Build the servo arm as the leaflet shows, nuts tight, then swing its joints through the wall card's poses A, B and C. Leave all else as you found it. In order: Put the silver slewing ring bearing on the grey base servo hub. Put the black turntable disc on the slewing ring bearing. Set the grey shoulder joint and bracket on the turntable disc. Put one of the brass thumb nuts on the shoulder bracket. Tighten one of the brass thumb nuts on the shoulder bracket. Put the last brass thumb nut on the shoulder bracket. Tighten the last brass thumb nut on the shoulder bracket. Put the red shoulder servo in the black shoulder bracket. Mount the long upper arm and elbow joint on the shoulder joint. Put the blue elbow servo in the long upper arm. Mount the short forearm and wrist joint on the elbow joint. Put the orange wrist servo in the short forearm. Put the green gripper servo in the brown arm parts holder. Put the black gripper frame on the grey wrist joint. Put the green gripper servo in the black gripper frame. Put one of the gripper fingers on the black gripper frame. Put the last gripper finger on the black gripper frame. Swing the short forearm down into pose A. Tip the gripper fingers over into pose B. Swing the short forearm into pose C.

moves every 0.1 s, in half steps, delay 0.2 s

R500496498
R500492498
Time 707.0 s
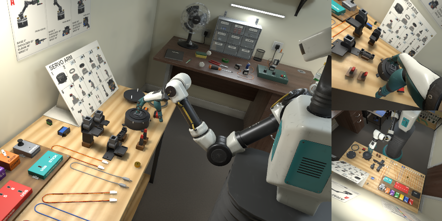C532 R508656479500600500408500540096t515488623i521606624m504606625r487607622l472604602e581653432

R500482498e501488502
R502472499e504474501
R502458499501500502500e508460502
R503452497e508452502
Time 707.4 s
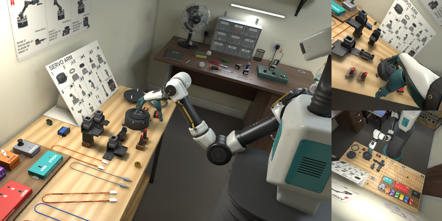C532 R508653479500600500408500540096t515488623i521606624m504606625r487607622l472604602e581651433

R501444496e503446503
R500446498e503446505
R500448498e503448505
R500454498e505450503
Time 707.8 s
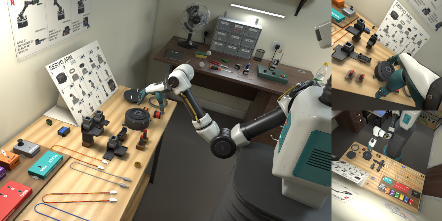C532 R508642479499600500408499540096t515488623i521606624m504606625r487607622l472604602e582641433

R501456496e508452502
R500456498e508452502
R500452498e505450503
R501456496e506452501
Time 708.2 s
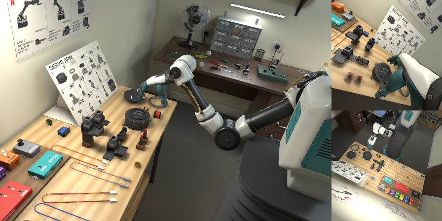C532 R508633480499600500408499540096t515488623i521606624m504606625r487607622l472604602e583630433

R501454496e506452501
R501456496e506452501
R500454498e505450503
R500454498e505450503
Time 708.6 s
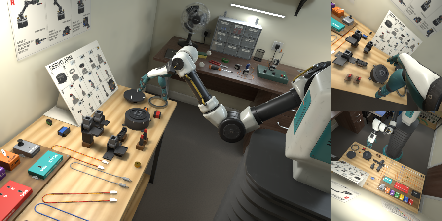C532 R508624479499600500408499540096t515488623i521606624m504606625r487607622l472604602e584620433

R500452498e503450503
R503454497e504452501
R503454497e503452503
R500454498e503452503
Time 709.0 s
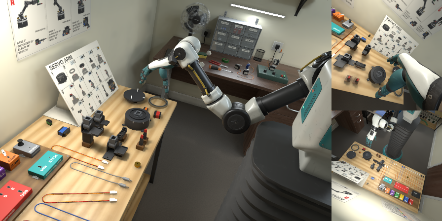C532 R508615479499600500408499540096t515488623i521606624m504606625r487607622l472604602e585611433

R500456498500500498500e503452503
R503458497e503454503
R503454497e501454502
R500458498e504458501
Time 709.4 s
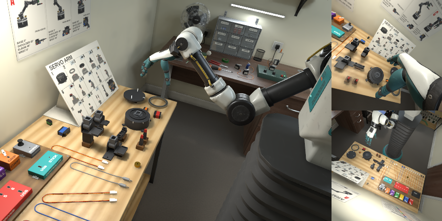C532 R508607479500600500408500540096t515488623i521606624m504606625r487607622l472604602e585601433

R500466498e506460501
R500476498e506470501
hold
hold
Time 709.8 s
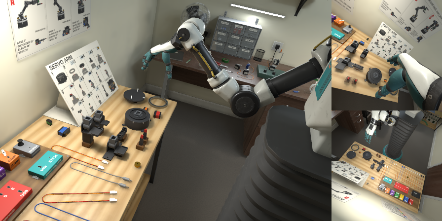C532 R508601480500600500408500540096t515488623i521606624m504606625r487607622l472604602e586593433

hold
hold
hold
hold
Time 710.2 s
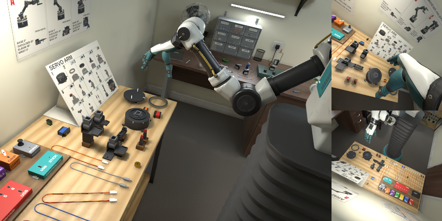C532 R508601480500600500408500540096t515488623i521606624m504606625r487607622l472604602e586593433

R501474496
R503456497
R510458500
R519482505500498500500
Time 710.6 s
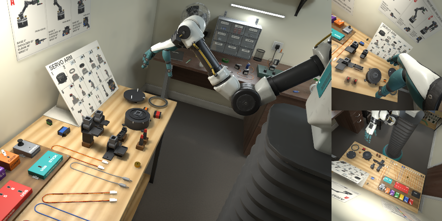C532 R508597480500600500408500540096t515488623i521606624m504606625r487607622l472604602e585591434

R528510511500496500500
R536534515500496500500
R549558518500496500500
R564570524500494500500
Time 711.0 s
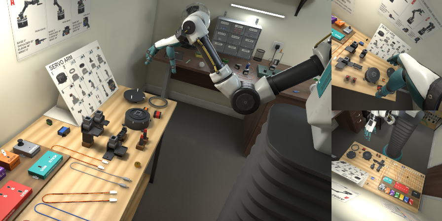C532 R514600482500600500408500538096t515488623i521606624m504606625r487607622l472604602e588594436

R576574526500494500500
R582570528500494500500
R586568529500494500500
R590566530500492500500
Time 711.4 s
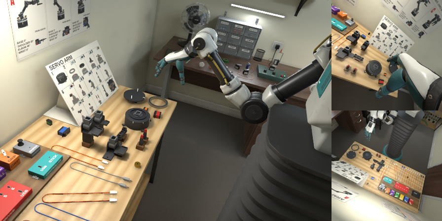C532 R527613487500600500406500535096t515488623i521606624m504606625r487607622l472604602e606605441

R590562528500492500500
R592558528500494500500
R594556529500494500500
R596554529500494500500
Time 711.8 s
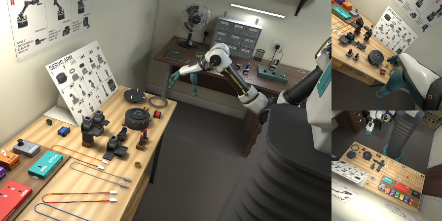C532 R548628494500600501404500529096t515488623i521606624m504606625r487607622l472604602e631611450

R596554527498494500500
R596554527498494500500
R597554525500492500500
R597556525500492500500
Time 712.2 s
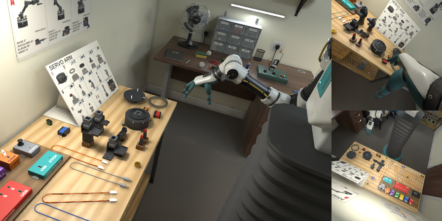C532 R565639499500600500403500526096t515488623i521606624m504606625r487607622l472604602e661605463

R593558524500494500500
R591560524500494500500
R589564521500494500500
R588568521500494500500
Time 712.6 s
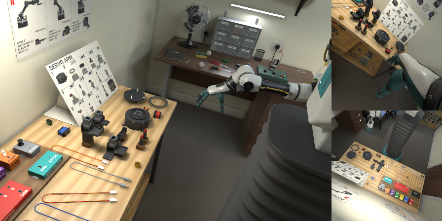C532 R587652504500600500402500520096t515488623i521606624m504606625r487607622l472604602e683589473

R581568521500494500500
R573564520500494500500
R558548516
R542534512500498500500
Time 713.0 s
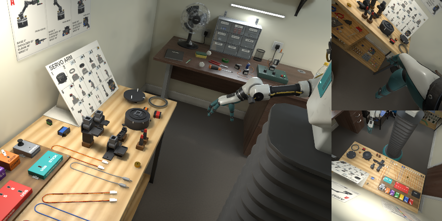C532 R604666508500600500401500516096t515488623i521606624m504606625r487607622l472604602e691580475

R521516505
R506504501500498498500
hold
hold
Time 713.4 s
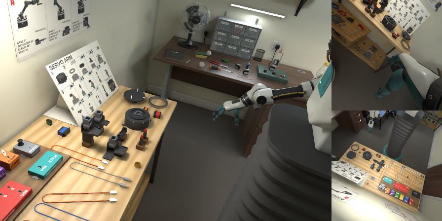C532 R608670509499600500401500515096t515488623i521606624m504606625r487607622l472604602e692579475

R497496497
Rm500499500
Ri498500500m500485500r500492501l500499501
Ri496500500m500453485r500462496l502480507
Ri495500500m501445465r502437471l505448498
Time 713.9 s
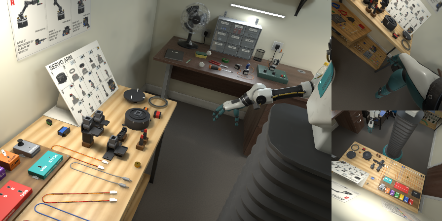C532 R608669510500600500401500515096t515488623i521606624m504602625r488605622l472604602e692579475

Rm502459453r502447450l507438471
Ri498500500m502483465r502475452l505460452
Rr501496474l502487464
Rl500500483
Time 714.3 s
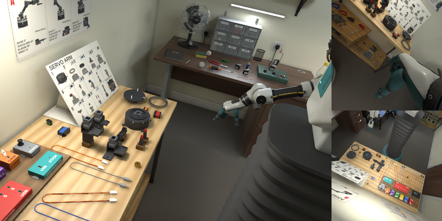C532 R608669509500600500401500515072t515488623i516605624m506544577r490540571l479538569e692579475

Rr500500498
Rm500500499r500500498l500501497 B500499501
B500496505
B500491511
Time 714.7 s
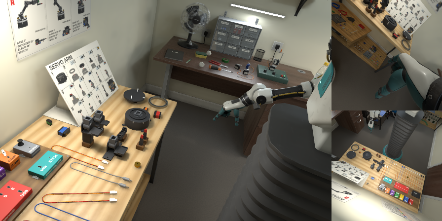C532 R607669510500600500401500515072t515488623i515606624m506543575r490540567l478539560e692579475

B500486517
Rl501500500 B500482522
B500477528
B500473533
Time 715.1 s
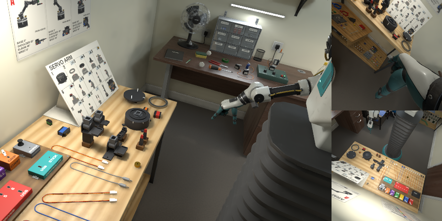C532 R604669513500600500401500510072t515488623i515606624m506543574r490540566l478539560e690579483

B501469538
B501466543
B501463547
B501459551
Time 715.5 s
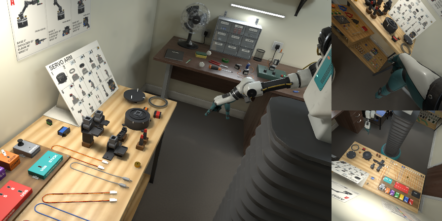C532 R593669523500600500400500498072t515488623i515606624m506543574r490540566l479539560e683579501

B502457553
B502454556
B502453558
B502452560
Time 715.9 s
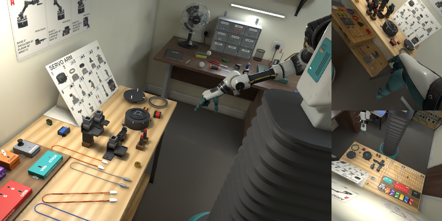C532 R578669533500600500402500482072t515488623i515606624m506543574r490540566l479539560e671579525

B502450562
B502450561
B502450561
B502451561
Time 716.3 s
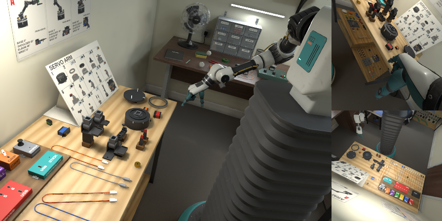C532 R562669541500600500406500467072t515488623i515606624m506543574r490540566l479539560e652579550

B502453559
B502454558
B501456555
B501458552
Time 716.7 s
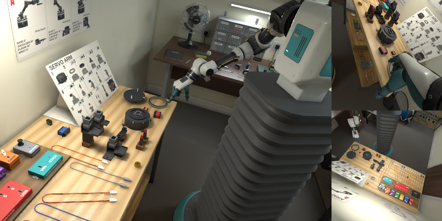C532 R542669546500600500413500451072t515488623i515606624m506543574r490540566l479539560e629580571

B501460549
B501463545
B501467541
B501471536
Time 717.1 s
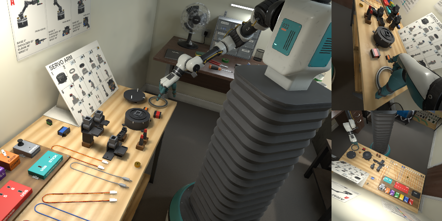C532 R525670548500600500421500439072t515488623i515606624m506543574r490540566l479539560e608579585

B501475531
B500479526
B500484520
B500489515
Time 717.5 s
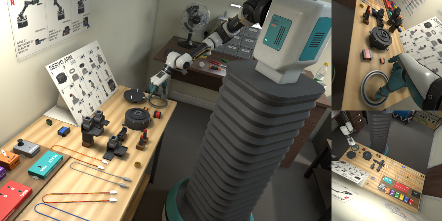C532 R514670547500600500427500431072t515488623i515606624m506543574r490540566l479539560e594579592

B500493509
hold
hold
hold
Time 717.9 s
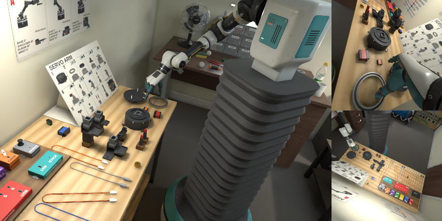C532 R511670547500600500429500429072t515488623i515606624m506543574r490540566l479539560e589579594

hold
hold
R497506497t500502501i500498501
R497514495t500512501i500489501
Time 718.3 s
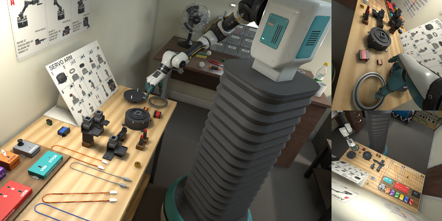C532 R511669547500600500429500429072t515488623i515606624m506543574r490540566l479539560e589579594

R498522493i500488501
R498524493t500513501i500488498
R497532495i500488488
R499538498t500503498i500486483
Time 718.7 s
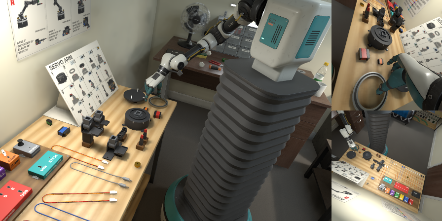C532 R510675546500600500429500429050t515502625i515590624m506543574r490540566l479539560e590585590

R499542498t500506493i501489486
R499542496t500510485i501490493
R501538496t500510484i501491499
R501532496t501510488i501495500
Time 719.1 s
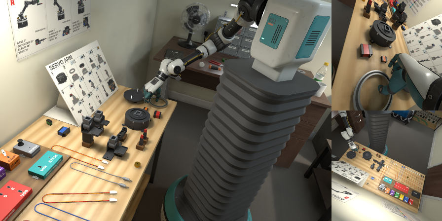C532 R510684546500600500429500429031t516512615i516574608m506543574r490540566l479539560e591592584

R500518498t501510495i500497500
Rt501507499
Rt500501500i501495499m500500499r500500499l500500499
Rt500501499i501492498m500500497r500500497l500500497
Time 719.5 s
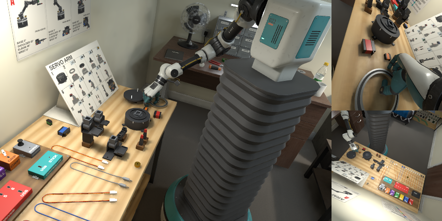C532 R510687546500600500429500429020t517522607i517570607m506543574r490540566l479539560e591595580

Rt500504498i502490497
R500500498t500507498i501491497m500500497r500500497l501500497
Rt501507498i501493498m500500497r500500497l501501498
R500496498t501506499i501494499m500500497r500500497l501501498
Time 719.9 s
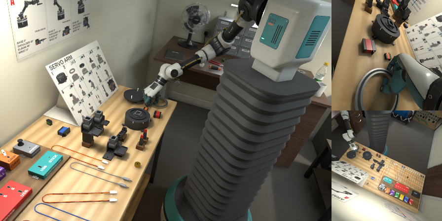C532 R510687546500600500429500429011t517526605i519559605m506543571r490540563l479539557e591595580

Rt501505500i501495500m500500497r500500497l500500498
Rt501505500i501495500m500500497r500500497l500500498
Rt501506499i501493499m500500497l500500498
Rt500506497i501491497m500500497r500501498l500501498
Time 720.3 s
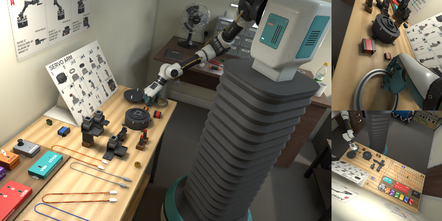C532 R510687546500600500429500429003t518532606i519556606m506543567r490540559l479540554e591595581

R499496496r500501498l500501498
R499484496m500501498
R499468496t500506496r500501499l500501499
R499456496i502491495m500501499
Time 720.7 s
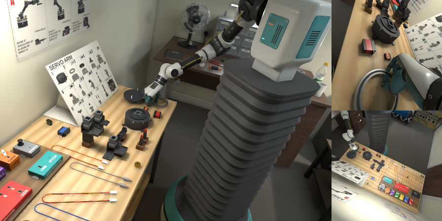C532 R510686546500600500429500429002t518533607i519556607m506544564r490541557l478541552e591595581

R495450488
R488448474r499502499
R477442458
R467438441
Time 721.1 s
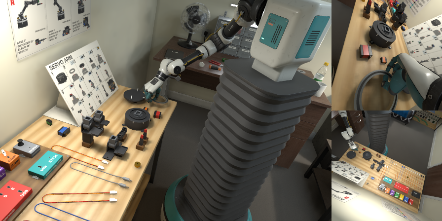C532 R509677544500600500429500429003t518533607i520556607m506545563r490542556l478542551e591590586

R460436427
R458442416
R458448408
R461460404
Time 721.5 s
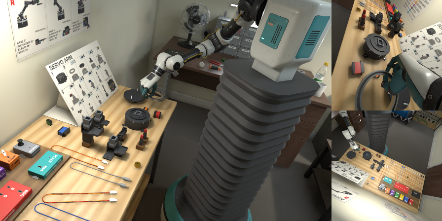C532 R501666531500600500429500429003t518533607i520556607m506545563r490543556l478542551e587594581

R460470400
R461480398
R461484398
R465490407
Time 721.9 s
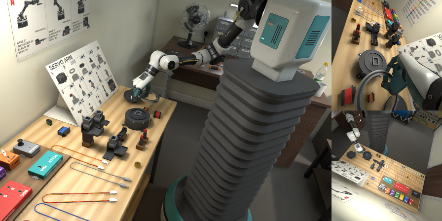C532 R493660512500600500429500429003t518533607i520556607m506545563r490543556l478542551e582606561

R470498419
R476510435
R484518455
R493528476
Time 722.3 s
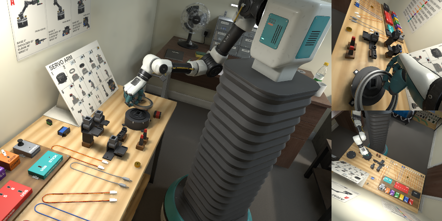C532 R486660495501600500429500429003t518533607i520556607m506545563r490543556l478542551e576611540

R500528492
R502518499
hold
hold
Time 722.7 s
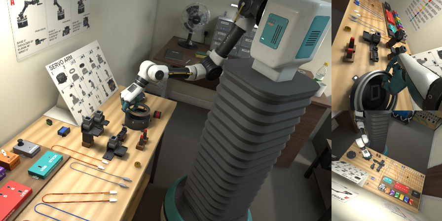C532 R485666492500600500429500429003t518533607i520556607m506545563r490543556l478542551e576612536

hold
hold
R502494500
R504492499
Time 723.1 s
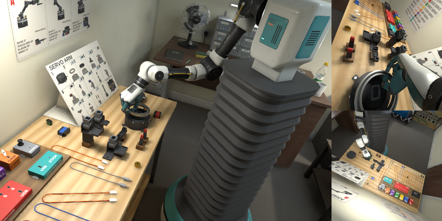C532 R485666492500600500429500429003t518533607i520556607m506545563r490543556l478542551e576612536

hold
hold
hold
hold
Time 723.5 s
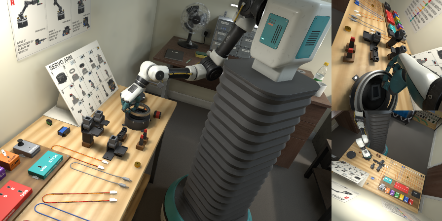C532 R485666492500600500429500429003t518533607i520556607m506545563r490543556l478542551e576612536

R502502500500500500500
R504506501498500501500
R506508501
R504506499498500501500
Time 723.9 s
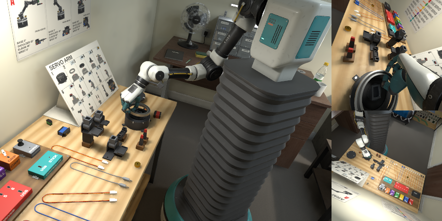C532 R485667492500600499429499429003t518533607i520556607m506545563r490543556l478542551e576612536

R504508499498500501500
R502508499
R502508499
R499506496
